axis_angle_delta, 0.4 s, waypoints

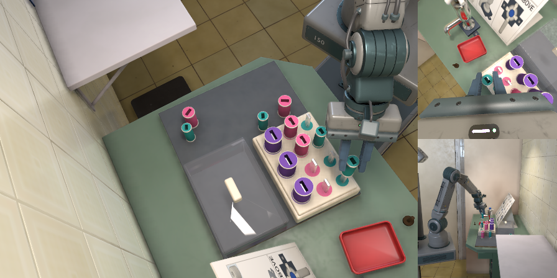R 481 226 164, 36 28 -89, 61 -79 -1, 23. Camera 781 285 874, -20 -37 -91, -70 70 -13

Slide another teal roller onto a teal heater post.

position: 0.0 0.0 -0.7; rotation: -0.14 -0.74 0.66 0.7; gripper: 0.0
